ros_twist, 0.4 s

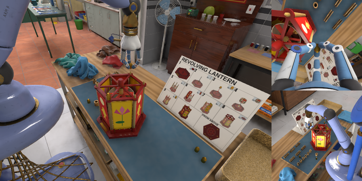R 549 -89 1062, 0 1 -100, 100 10 0, 11, tips 0 -11 146, 12 7 145, -13 8 146. Base. Camera 187 -594 1396, 49 61 -62, 80 -60 4

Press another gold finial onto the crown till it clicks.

twist: {linear: {x: -0.030, y: -0.050, z: 0.011}, angular: {x: -0.01, y: 0.00, z: 0.02}}
gripper: {position: 0.000}
thumb: {thumb_x: 0.000, thumb_y: 0.000, thumb_z: 0.000}
index: {index_x: 0.000, index_y: 0.004, index_z: -0.001}
middle: {middle_x: 0.003, middle_y: -0.001, middle_z: -0.001}
cmd_vel: {linear: {x: 0.000, y: 0.000}, angular: {z: 0.000}}
